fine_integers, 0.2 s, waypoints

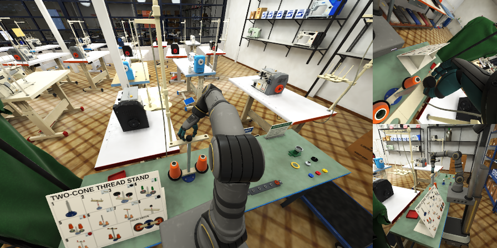R 390 -26 359, 1 -1 -100, -8 100 -1, 36, tips 13 15 105, 17 63 105, 3 64 105. Base. Camera 19 128 775, 72 -27 -64, -36 -93 0
38963,-2648,35940,-1185,31326,-177,3566,1285,1527,10463,1732,6331,10506,344,6376,10544,0,0,0

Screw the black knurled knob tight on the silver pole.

38948,-2583,35708,-8339,30242,23,3555,1286,1539,10464,1728,6311,10503,346,6369,10548,6,-3,-1
